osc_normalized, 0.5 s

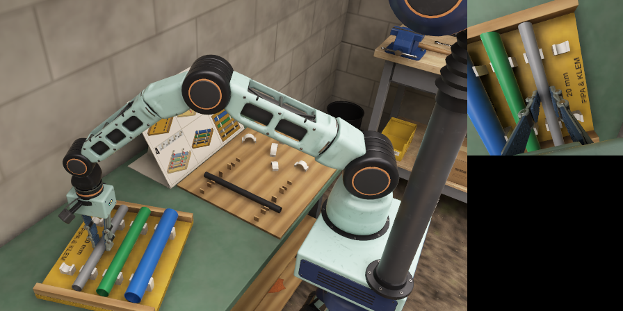R 598 239 53, 1 0 -100, 95 31 0, 24. Base. Camera -70 749 943, 38 -69 -61, -87 -50 2

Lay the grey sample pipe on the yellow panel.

[0.000, 0.000, 0.000, -0.006, 0.005, -0.004, 0.43, 0.000, 0.000, 0.000]
